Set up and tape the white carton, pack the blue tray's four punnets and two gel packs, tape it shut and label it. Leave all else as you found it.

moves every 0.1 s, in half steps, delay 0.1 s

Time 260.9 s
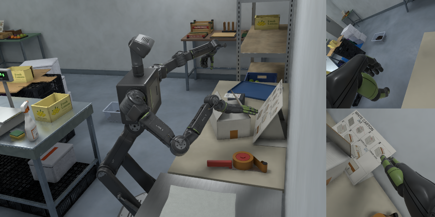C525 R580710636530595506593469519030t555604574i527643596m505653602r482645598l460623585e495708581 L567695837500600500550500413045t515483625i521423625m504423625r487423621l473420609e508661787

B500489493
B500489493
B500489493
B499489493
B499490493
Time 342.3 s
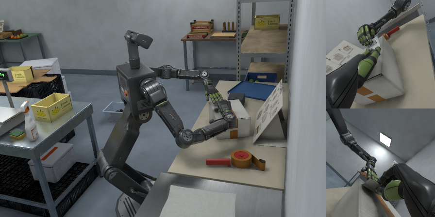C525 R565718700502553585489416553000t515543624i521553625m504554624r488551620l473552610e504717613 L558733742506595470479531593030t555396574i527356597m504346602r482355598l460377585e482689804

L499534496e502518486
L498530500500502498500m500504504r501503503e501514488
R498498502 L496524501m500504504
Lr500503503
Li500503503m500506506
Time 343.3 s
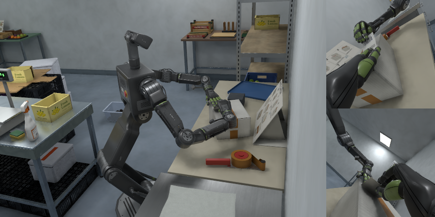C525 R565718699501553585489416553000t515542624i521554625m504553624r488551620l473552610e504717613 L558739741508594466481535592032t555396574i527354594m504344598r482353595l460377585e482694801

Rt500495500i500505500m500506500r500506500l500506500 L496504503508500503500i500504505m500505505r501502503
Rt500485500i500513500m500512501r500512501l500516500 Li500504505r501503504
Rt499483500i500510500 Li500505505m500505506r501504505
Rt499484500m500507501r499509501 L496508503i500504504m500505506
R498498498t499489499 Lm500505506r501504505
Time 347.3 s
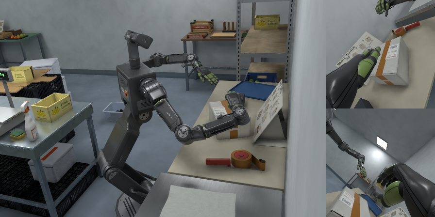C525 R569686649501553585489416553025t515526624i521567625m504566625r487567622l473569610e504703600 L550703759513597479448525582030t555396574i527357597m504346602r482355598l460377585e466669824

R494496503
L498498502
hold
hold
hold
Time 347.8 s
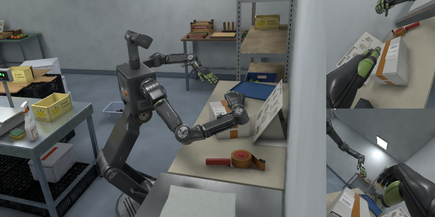C525 R568685650502553585489416553025t515526624i521567625m504566625r487567622l473569610e504703599 L549702760513597479448525582030t555396574i527357597m504346602r482355598l460377585e466669824

hold
hold
hold
hold
hold
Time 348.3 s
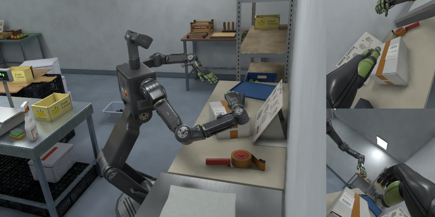C525 R568685650502553585489416553025t515526624i521567625m504566625r487567622l473569610e504703599 L549702760513597479448525582030t555396574i527357597m504346602r482355598l460377585e466669824

hold
hold
hold
hold
hold
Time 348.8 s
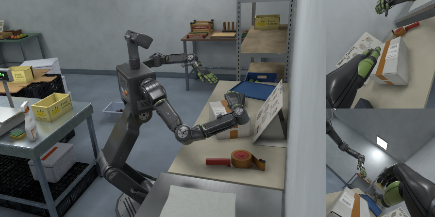C525 R568685650501553585489416553025t515526624i521567625m504566625r487567622l473569610e504703599 L549702760513597479448525582030t555396574i527357597m504346602r482355598l460377585e466669824

done
